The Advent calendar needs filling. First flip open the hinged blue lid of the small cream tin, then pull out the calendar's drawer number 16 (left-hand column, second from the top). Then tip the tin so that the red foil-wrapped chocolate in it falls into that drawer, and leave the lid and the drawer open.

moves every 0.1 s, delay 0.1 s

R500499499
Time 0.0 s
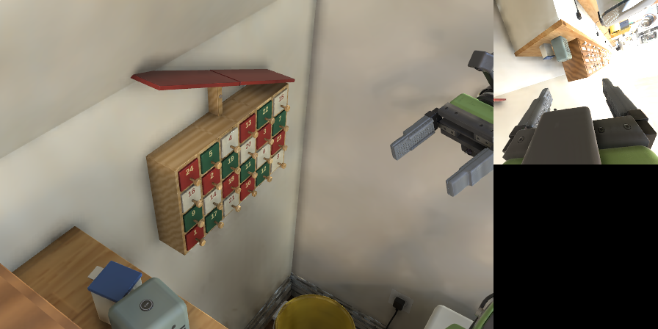C539 R562611384420533450549488413094e656635406

R500497499
R500491499e500492500
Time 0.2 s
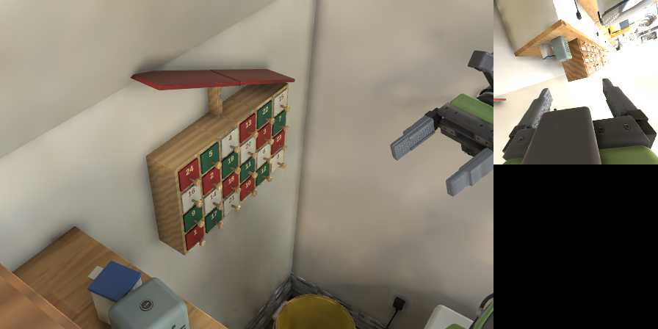C539 R562611384420533450549488413094e655634406

R500483499e500483500
R500475500e500476500
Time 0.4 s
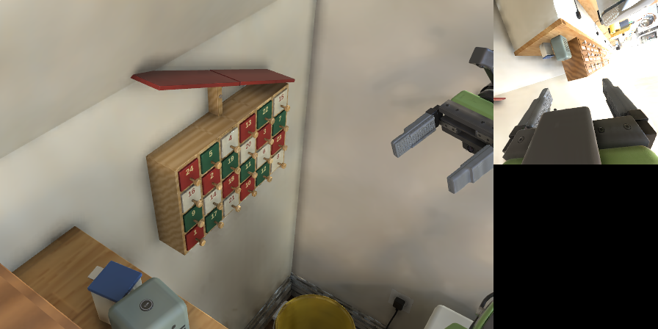C539 R562609384420533450549488413094e655634406

R500472500e499474499
R500474499e499476500
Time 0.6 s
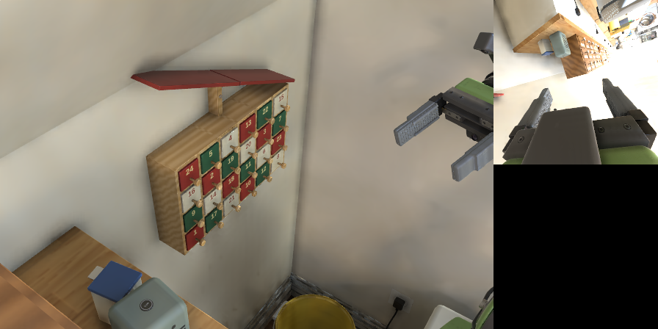C539 R562603384420533450549488413094e655628406

R500477499e500478500
R500479499e501480500
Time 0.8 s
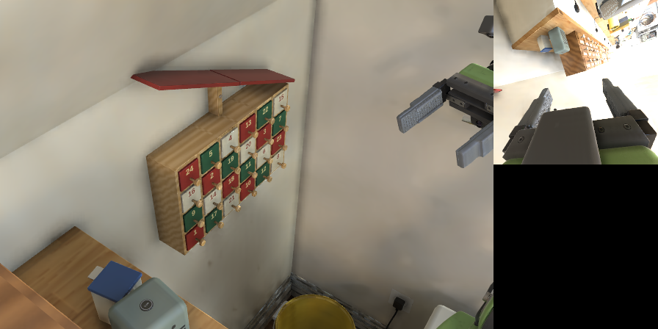C539 R562596384420533450549488413094e655621406

R500481500e501481500
R500481500e501481501
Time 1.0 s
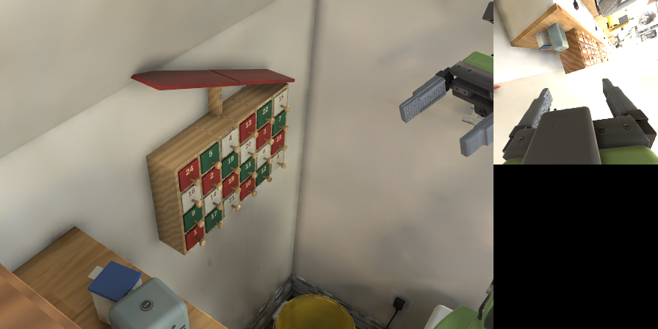C539 R562592384420533450549488413094e655616406

R500480499e501480501
R500483499e503482501
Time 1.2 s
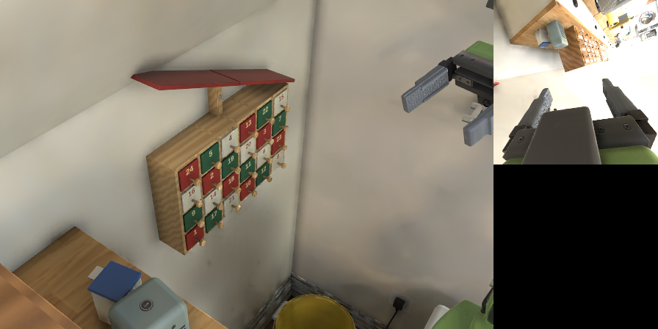C539 R562589384420533450549488413094e655614406

R500491499
hold
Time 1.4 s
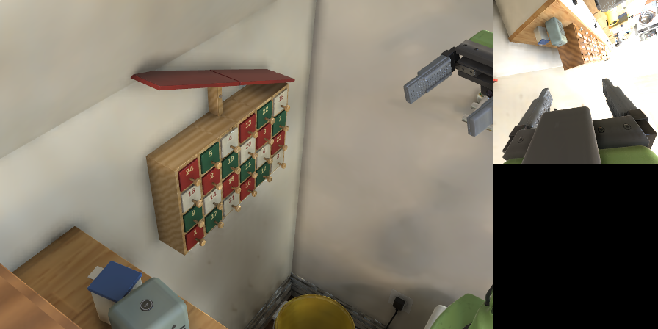C539 R561585384420533450549488413094e655609406

hold
hold
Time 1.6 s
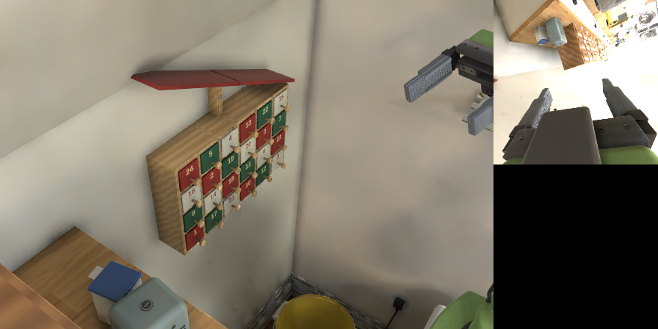C539 R562586384420533450549488413094e656609406

R500498499
hold
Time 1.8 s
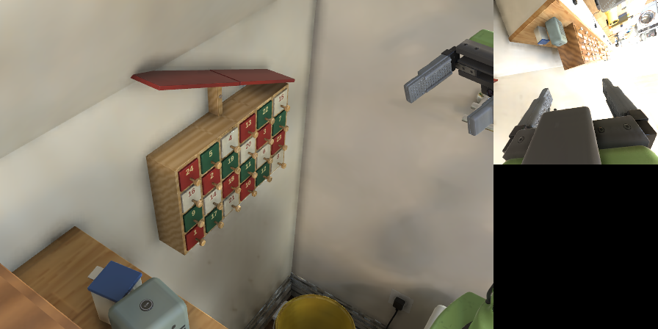C539 R562586384420533450549488413094e655610406

R500498499501500500500
R501496498504500501500
R502494495508500503500
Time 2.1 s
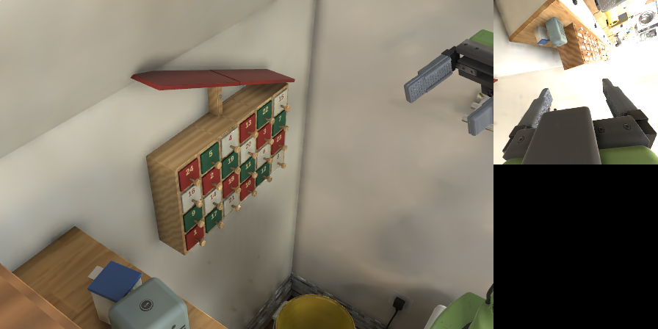C539 R562586384420534451549489413094e656609405

R503491491514499504500
R503489487520499505500
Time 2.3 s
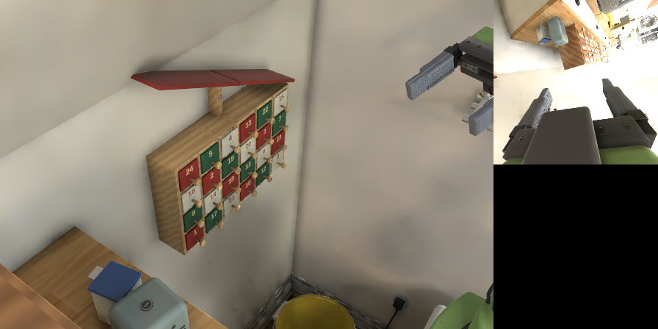C539 R562585383419535453549496413094e657606402

R503488483525498506500
R501488479530497506500
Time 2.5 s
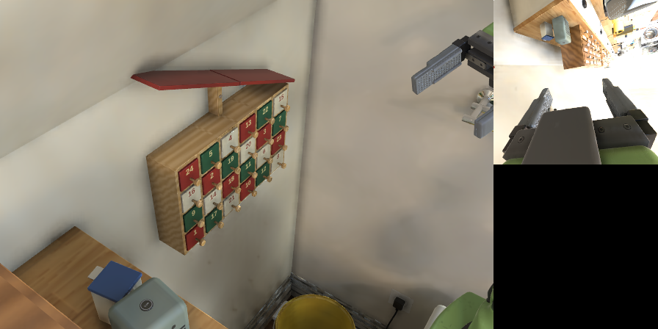C539 R563583381418538457549508413094e657604400

R498488476534495505500e501471465
R494490473538493503500e496468461
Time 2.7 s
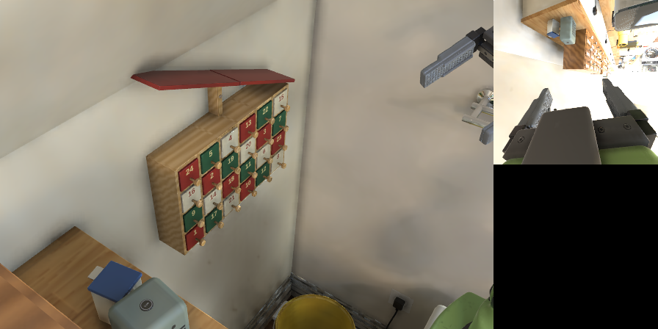C539 R563580376417544466551534421094e659596389

R489493471542490500500e491466456
R483498469544488497500e485466452
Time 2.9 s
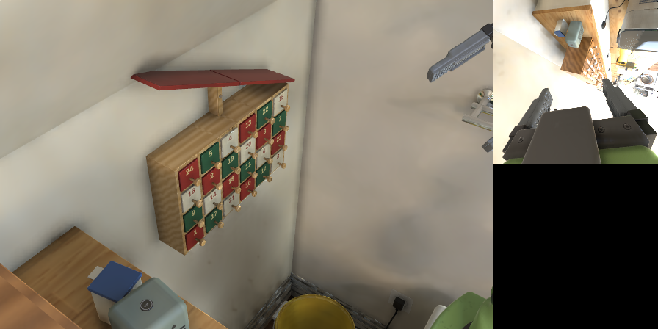C539 R562578371417549473553550432094e658593385

R477503469545484494500
R471510471545480491500
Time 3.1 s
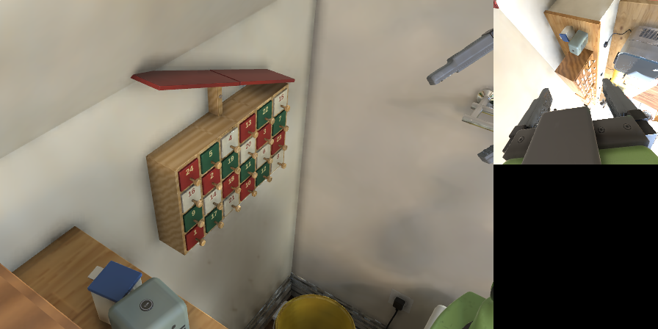C539 R559578365420558483558568456094e655585374

R466517475544477487500
R463525480541473483500
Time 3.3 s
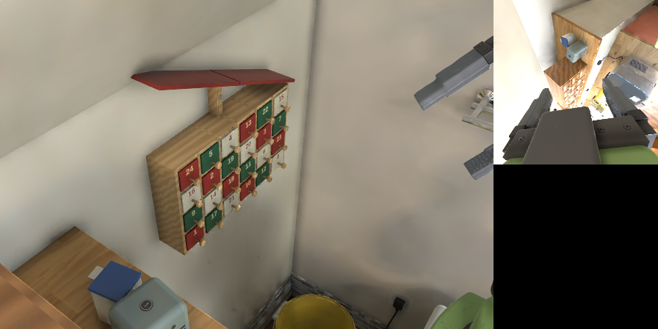C539 R552581357427569496569573497094e645575359

R461531485537470479500
R461536491532467477500e442478479
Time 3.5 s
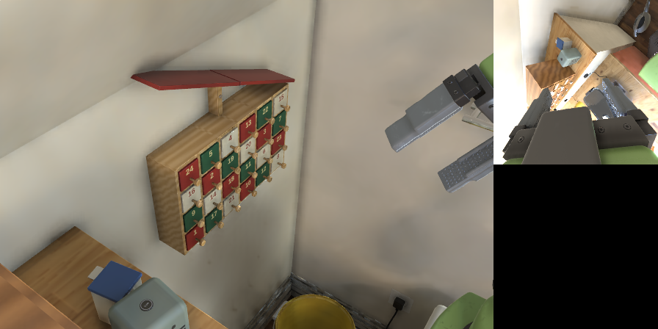C539 R546585354435576503574563523094e640572354

R462540498526464475500
R465543504520461475500
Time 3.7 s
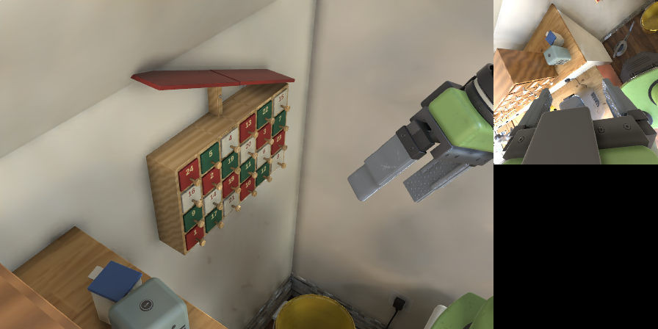C539 R537593351447584509574541554094e628567349

R470544509513460476500
R475543512507459478500
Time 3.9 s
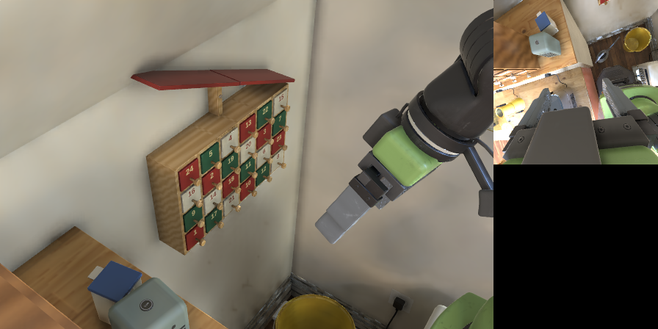C539 R529602351462592510561517577094e615564348

R480540514501459480500
R484537515496460484500
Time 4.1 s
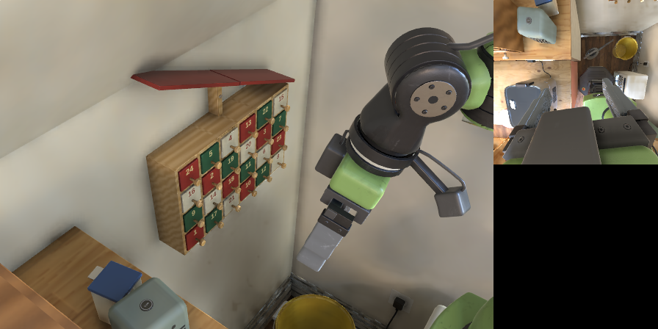C539 R523612353475597506538504593094e603564351

R488532515492462488500e460508535
R491527516489464493500e467510541
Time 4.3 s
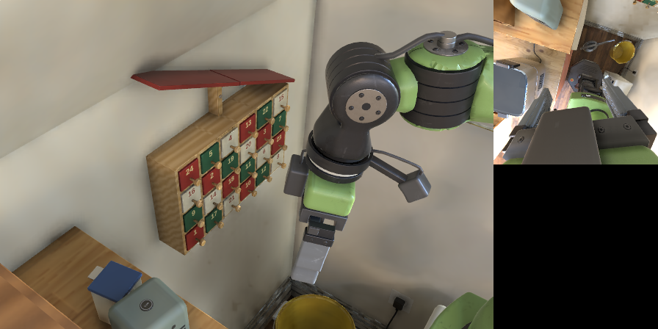C539 R519622357490599496503504600094e588565359

R494522518485464496500e473513547
R496517518484467500500e480514544
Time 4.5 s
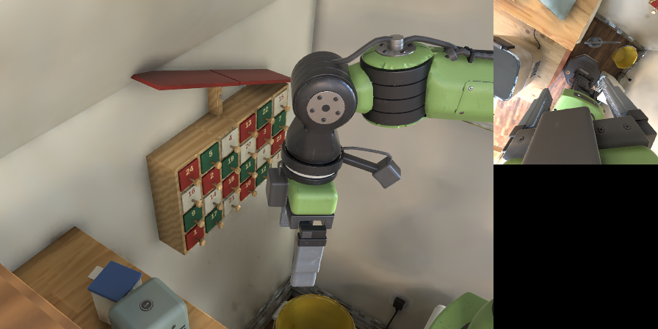C539 R517628360497599486478513597094e582568369

R498512515486472503500e487514538
R500509513487476505500
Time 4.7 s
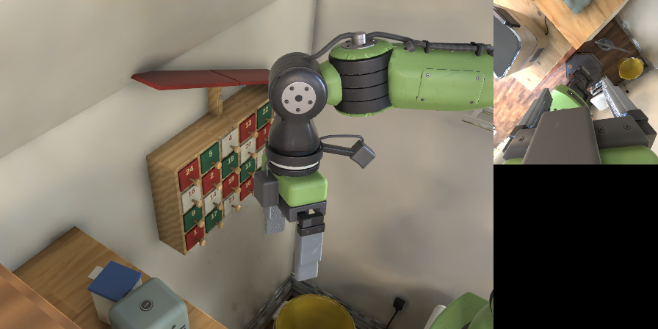C539 R516630363501597477461522590094e581569373

R501506512488480506500
R501503512489484507500
